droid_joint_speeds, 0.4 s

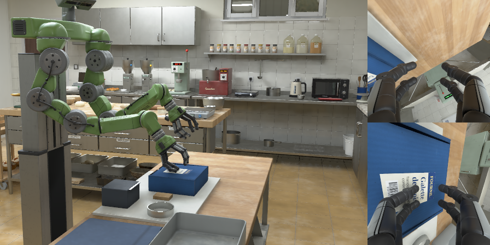R joints -27 -22 65 54 3 -73 48, 579 -17 111, 62 2 -78, 78 3 62, 38, tips 18 -27 147, 18 28 147, -18 28 147, -18 -28 146. L joints 3 -16 39 103 30 -107 -89, 553 237 213, 61 10 -79, 37 85 39, 50, tips 19 33 146, 18 -33 146, -18 -33 147, -18 33 147. Torso joints 834. Base. Camera 1080 -1699 591, -27 95 -16, 96 28 1

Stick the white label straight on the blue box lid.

[0.02, 0.03, -0.01, -0.02, 0.01, 0.01, -0.02, 0.62, 0.000, 0.000, 0.000, 0.000, 0.000, 0.000, 0.000, 0.000, 0.000, 0.000, 0.000, 0.000, 0.00, 0.00, 0.00, 0.00, 0.00, 0.00, 0.00, 0.60, 0.000, 0.000, 0.000, 0.000, 0.000, 0.000, 0.000, 0.000, 0.000, 0.000, 0.000, 0.000, 0.000, 0.000, 0.000, 0.000]
